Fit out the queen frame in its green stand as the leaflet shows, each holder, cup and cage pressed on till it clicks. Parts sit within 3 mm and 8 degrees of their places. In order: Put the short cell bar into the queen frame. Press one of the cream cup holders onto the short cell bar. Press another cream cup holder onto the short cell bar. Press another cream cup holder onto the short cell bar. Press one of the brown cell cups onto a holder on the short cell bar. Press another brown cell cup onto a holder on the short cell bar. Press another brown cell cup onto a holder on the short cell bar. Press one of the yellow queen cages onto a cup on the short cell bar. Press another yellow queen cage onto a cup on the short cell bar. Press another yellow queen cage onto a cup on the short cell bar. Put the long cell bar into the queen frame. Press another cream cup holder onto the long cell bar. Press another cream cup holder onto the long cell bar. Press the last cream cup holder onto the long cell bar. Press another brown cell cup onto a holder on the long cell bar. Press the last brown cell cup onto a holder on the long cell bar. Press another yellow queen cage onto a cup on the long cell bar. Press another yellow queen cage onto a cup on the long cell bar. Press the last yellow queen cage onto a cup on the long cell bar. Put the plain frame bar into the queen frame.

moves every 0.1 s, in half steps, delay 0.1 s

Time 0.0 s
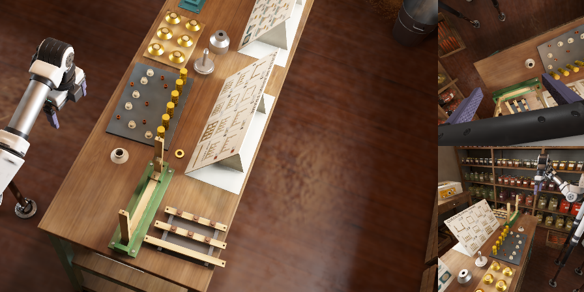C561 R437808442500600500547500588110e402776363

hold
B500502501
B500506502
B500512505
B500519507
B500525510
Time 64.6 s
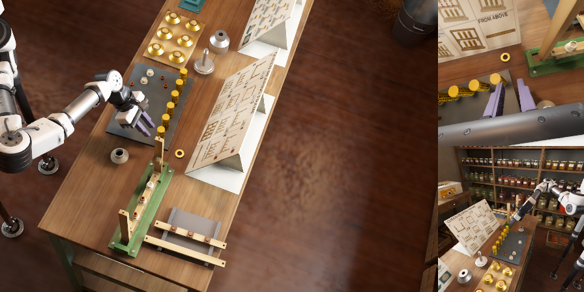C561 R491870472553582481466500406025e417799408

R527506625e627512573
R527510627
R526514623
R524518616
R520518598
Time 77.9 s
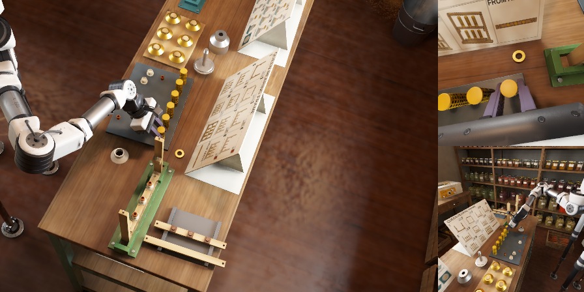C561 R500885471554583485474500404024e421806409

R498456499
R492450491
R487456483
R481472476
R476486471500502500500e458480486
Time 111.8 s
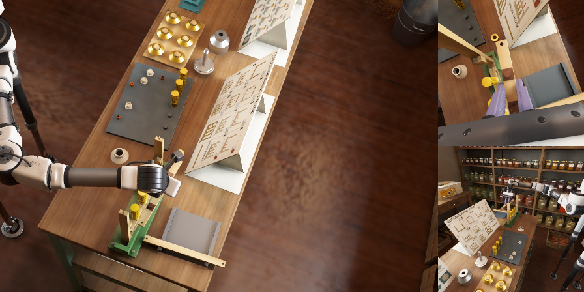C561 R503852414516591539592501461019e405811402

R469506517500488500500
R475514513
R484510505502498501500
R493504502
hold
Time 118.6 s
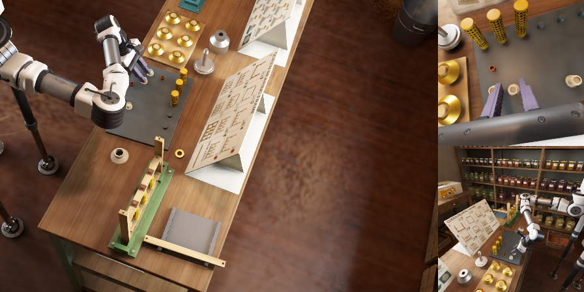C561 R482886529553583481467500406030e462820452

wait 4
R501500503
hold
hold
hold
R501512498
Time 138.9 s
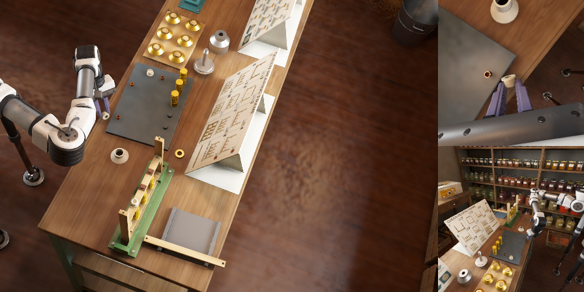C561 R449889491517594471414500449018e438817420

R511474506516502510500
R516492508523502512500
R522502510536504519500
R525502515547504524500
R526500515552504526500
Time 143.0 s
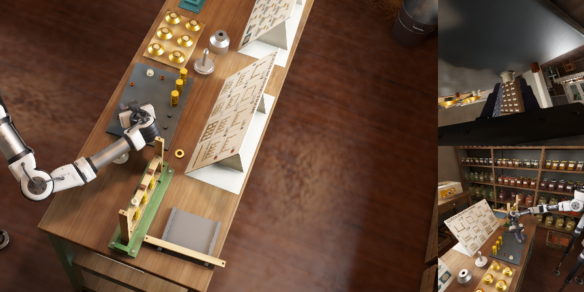C561 R468887501464556575409499458032e413860410

R508458484
R508458484
R506472489497498495500
R501488496491494489500
R497500501482488479500
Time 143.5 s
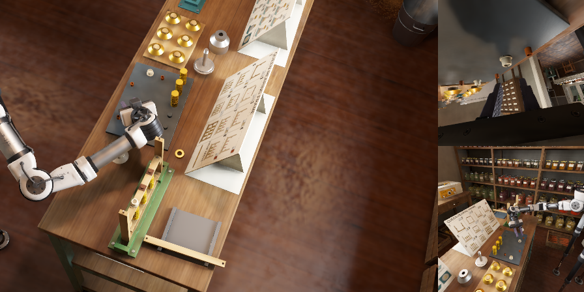C561 R469879498465560572410501456032e414854407

R497504501472484470500
R498506499464480463500
R498504499461478459500e525444496
R500504500462478457500
R503502499462478457500
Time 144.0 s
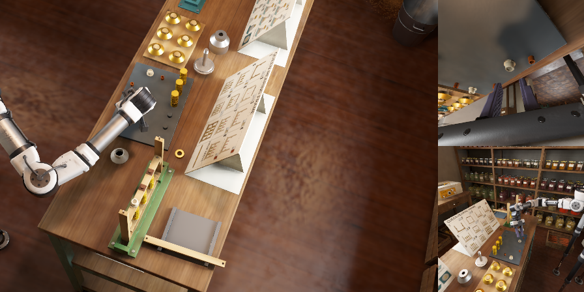C561 R469880498478585547421513440032e419843406

R503502497462478457500
R503500499460478457500
R503498499460476457500
R504496499460476457500
R504494499462478457500
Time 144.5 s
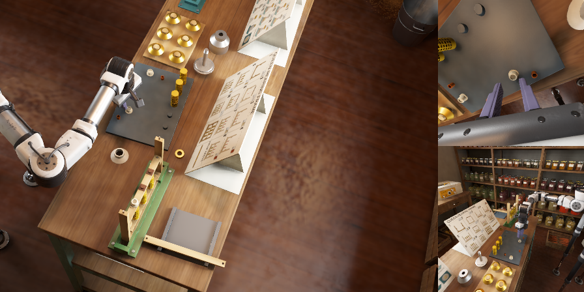C561 R470880497514599508444515418032e428823409

R504494499462478457500
R504494501463480460500
R503492503468482464500
R503492503474484472500
R501496503480488478500
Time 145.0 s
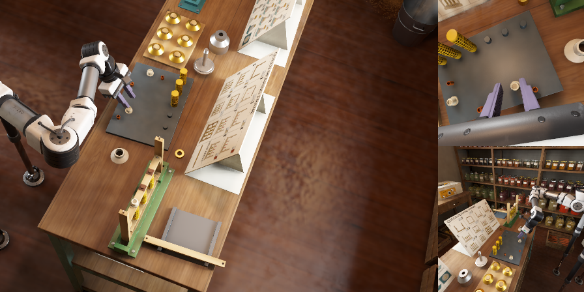C561 R470879498545588486462505408032e435813416

R499510502487494487500
R499526502496498494500
R500532500
R500532500
R500522500
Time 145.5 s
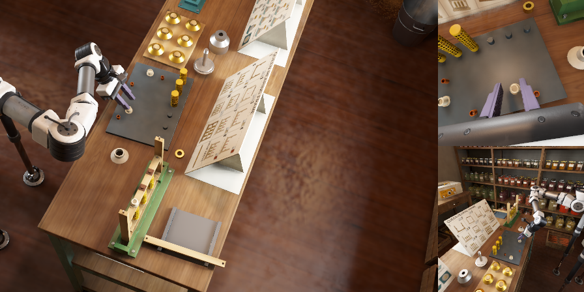C561 R471884498553583482466501406032e439813421

R500510500
hold
hold
R501514496498500499500
R502526494
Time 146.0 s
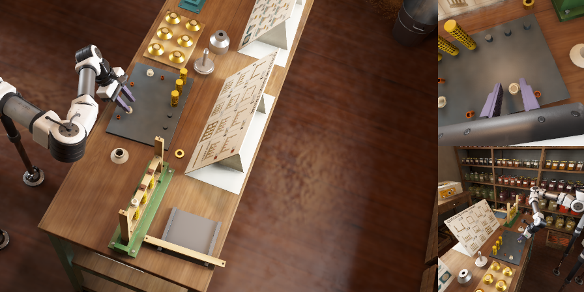C561 R471886498553583482466501406032e439814421

R501526496498500499500
R501520498
hold
hold
R500500500
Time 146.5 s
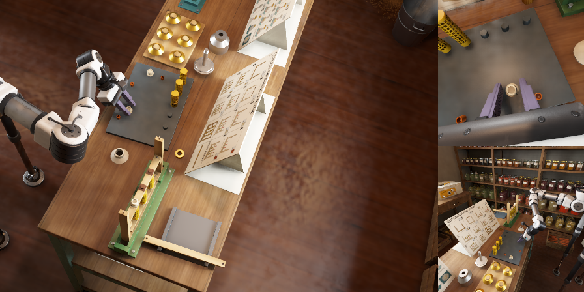C561 R471891497553582481466500406032e439816422

R500500500499500502478
hold
hold
R500500500
hold
hold
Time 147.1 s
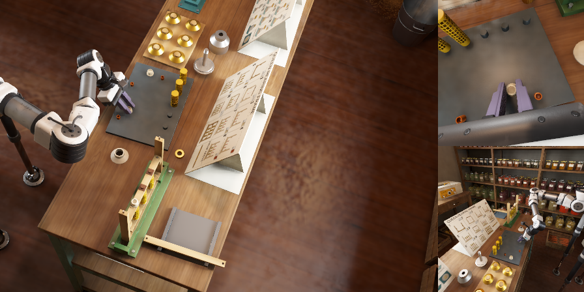C561 R471891497553583481466499406018e439816422

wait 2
R500478500
R499456496
R501450485
R502458475
R503470467
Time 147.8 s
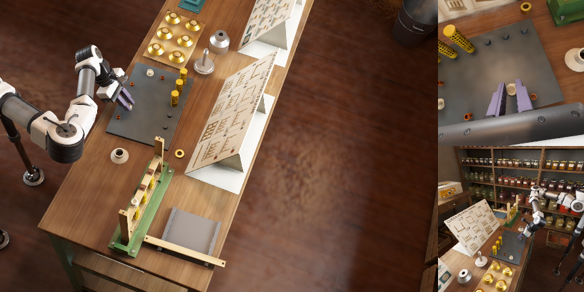C561 R471882494553583481466500406018e436811418

R503478461
R505474442
R509464418
R509456399
R508452391
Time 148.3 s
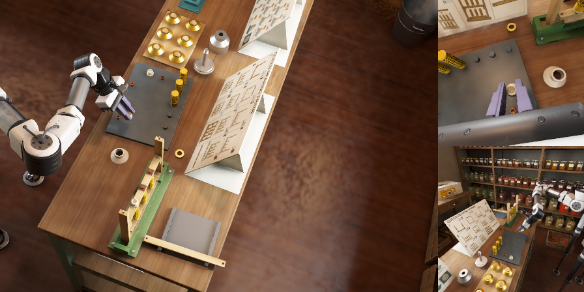C561 R473873476553583481466500406018e420804403

R509450387
R509450387
R509452387
R507452386
R509450387
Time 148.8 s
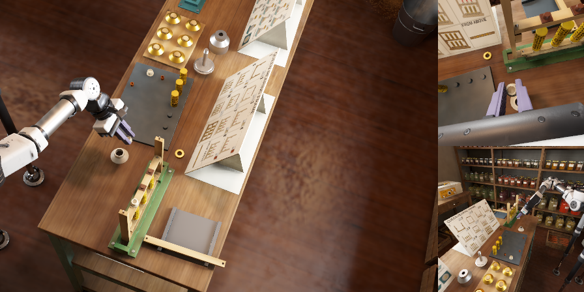C561 R475861450553583481466500406018e395797390

R508450391e406480485
R508456401499500497500e422482493
R505464415
R505472436
R505480453
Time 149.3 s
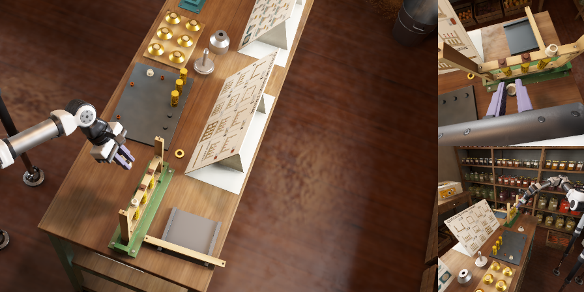C561 R477849422554582480466500406018e370793386

R510484459
R519488458
R536498462
R551506467
R548512476
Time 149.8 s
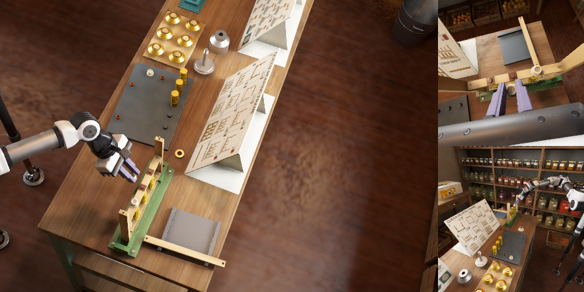C561 R485847412554582481466500406018e372794385

R532512486
R515506492
R505502497
hold
hold
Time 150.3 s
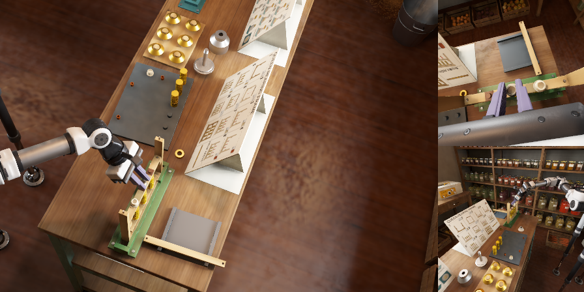C561 R489849410554582480466500406018e375796385

hold
R498508499502500501500
R496516499
R498518499
R500516500
R500516500
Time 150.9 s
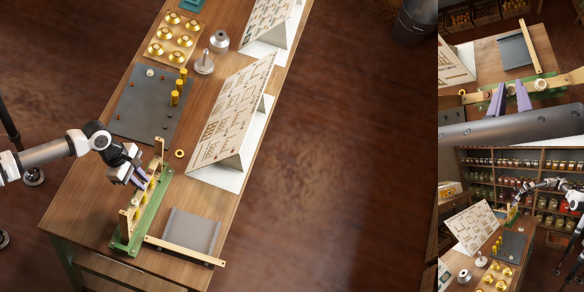C561 R489852410554582481466500406018e375797385

R500516500
R500520500501500503500
R500524500
R500522500
hold
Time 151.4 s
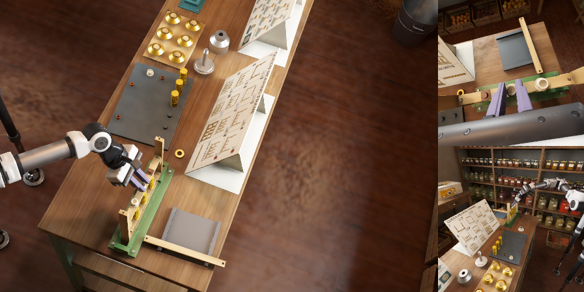C561 R489854410554582481466500406018e376799385

hold
R500508500
R500502500501500503513
R500500500
hold
hold
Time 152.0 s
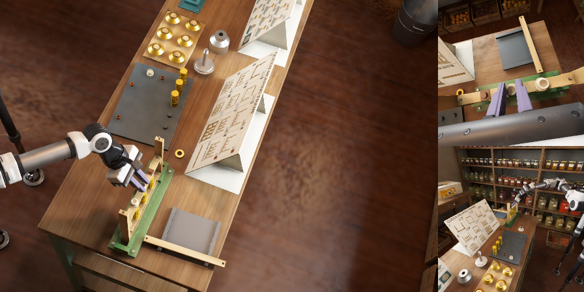C561 R489854410553582481466500406018e376798385

hold
hold
R497498501
R483486507
R466472514
R455466527
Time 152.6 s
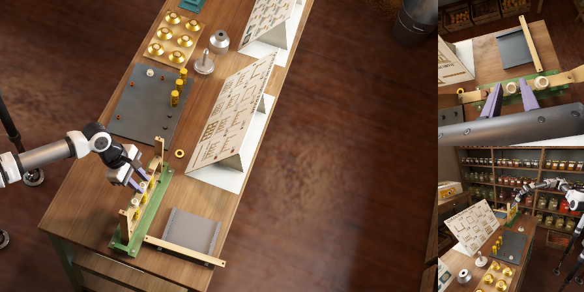C561 R488853411553583481466500406031e374798385

R456470542
R475490568
R494512591
R507528610
R510530620e595490519
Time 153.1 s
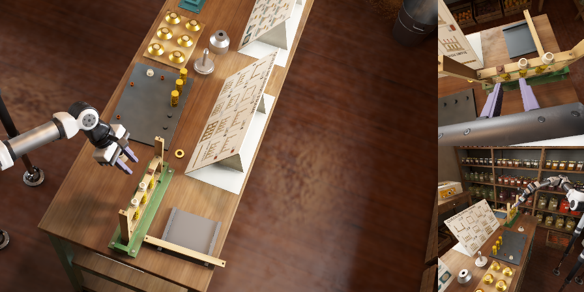C561 R479849425553583481466500406031e374793386

R509532623
R509532623
R509532623
R511532624
R511532624
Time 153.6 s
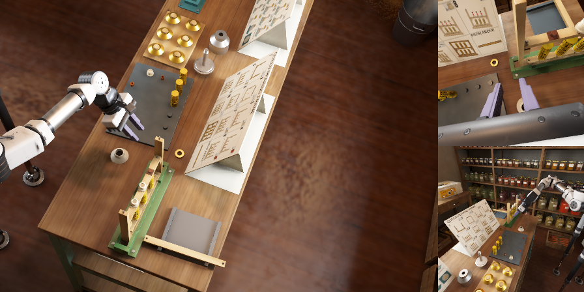C561 R482858461553583481466500406031e408793397

R509532623
R509530623
R509530623e600516597
R509530623
R509530623501500498500
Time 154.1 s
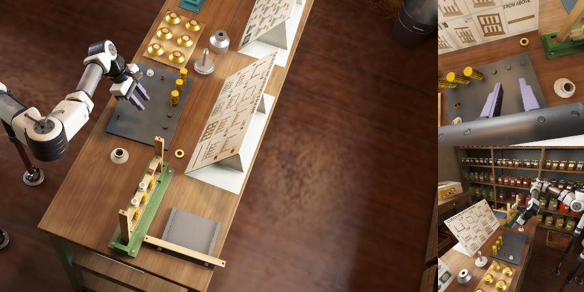C561 R484866490553583481466500406031e432797416

R509532623
R510532621
R510530621
R508530615
R505540592
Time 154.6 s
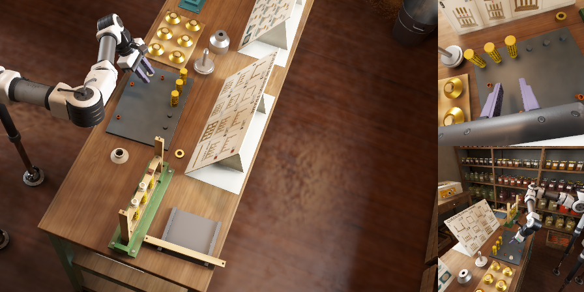C561 R486875526553583481466500406031e452807452

R505546565
R505542535
R502534513
R499520504
hold
